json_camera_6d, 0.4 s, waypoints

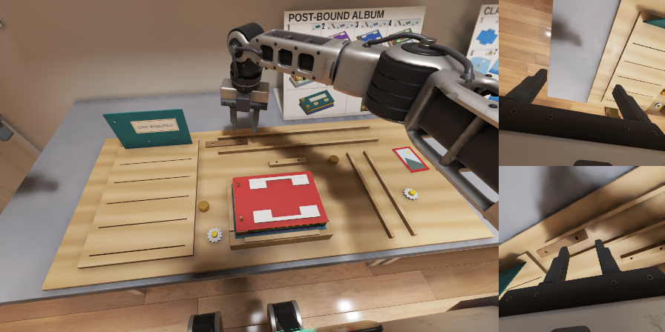R -13 -109 581, -4 65 76, 99 12 -5, 44. L -480 -52 358, 0 62 78, 99 -9 7, 110. Base. Head -7 52. Camera 464, 0 -62 -79
{"right": {"position": [-0.013, -0.109, 0.581], "rotation": [0.123, -0.755, 0.645, 0.992, 0.120, -0.049], "gripper": 0.044}, "left": {"position": [-0.480, -0.052, 0.358], "rotation": [-0.109, -0.779, 0.617, 0.994, -0.087, 0.065], "gripper": 0.110}, "base": [0.000, 0.000, 0.000], "head": [-0.123, 0.905]}

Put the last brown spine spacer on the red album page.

{"right": {"position": [-0.047, -0.105, 0.579], "rotation": [0.624, -0.504, 0.597, 0.767, 0.542, -0.344], "gripper": 0.044}, "left": {"position": [-0.480, -0.052, 0.358], "rotation": [-0.109, -0.779, 0.617, 0.994, -0.087, 0.065], "gripper": 0.110}, "base": [0.000, 0.000, 0.000], "head": [-0.123, 0.904]}
